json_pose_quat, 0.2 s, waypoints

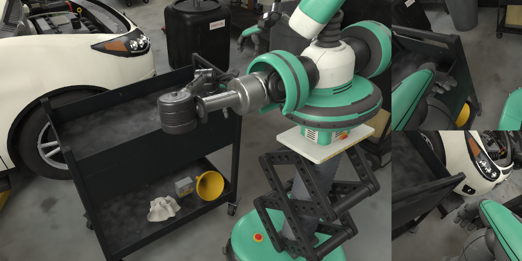R 540 -107 988, 0 0 -100, 91 42 0, 60, tips 15 9 124, 21 84 126, 4 85 125, -12 85 122, -27 87 110. L 324 169 895, -29 -17 -94, -76 64 12, 95, tips 15 8 124, 21 -102 125, 4 -102 125, -13 -103 122, -28 -101 104. Camera -521 812 1630, 68 -39 -63, -52 -85 -3
{"right": {"position": [0.540, -0.107, 0.988], "rotation": [0.000, -0.536, -0.844, -0.002], "gripper": 0.060, "thumb": [0.015, 0.009, 0.124], "index": [0.021, 0.084, 0.126], "middle": [0.004, 0.085, 0.125], "ring": [-0.012, 0.085, 0.122], "little": [-0.027, 0.087, 0.110]}, "left": {"position": [0.324, 0.169, 0.895], "rotation": [0.171, 0.424, -0.889, 0.015], "gripper": 0.095, "thumb": [0.015, 0.008, 0.124], "index": [0.021, -0.102, 0.125], "middle": [0.004, -0.102, 0.125], "ring": [-0.013, -0.103, 0.122], "little": [-0.028, -0.101, 0.104]}}

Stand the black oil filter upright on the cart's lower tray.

{"right": {"position": [0.540, -0.108, 0.988], "rotation": [0.001, -0.536, -0.844, -0.002], "thumb": [0.015, 0.010, 0.125], "index": [0.021, 0.085, 0.126], "middle": [0.004, 0.084, 0.125]}, "left": {"position": [0.416, 0.144, 0.919], "rotation": [0.063, 0.426, -0.902, 0.016], "thumb": [0.015, 0.007, 0.124]}}
